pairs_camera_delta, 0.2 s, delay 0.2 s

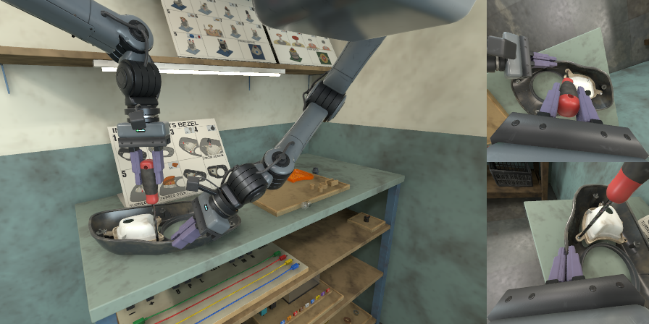R -146 179 574, -75 64 17, -34 -59 73, 6. L -207 35 556, 2 97 23, -100 3 -7, 32. Base. Camera 1217, -2 -96 -26

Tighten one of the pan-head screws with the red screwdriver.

R: position x=+0 y=+1 z=+1 rotation rx=+0.5 ry=+0.0 rz=+0.0 grip=-6 | L: position x=+0 y=+5 z=+1 rotation rx=+0.7 ry=+23.8 rz=+6.2 grip=-32
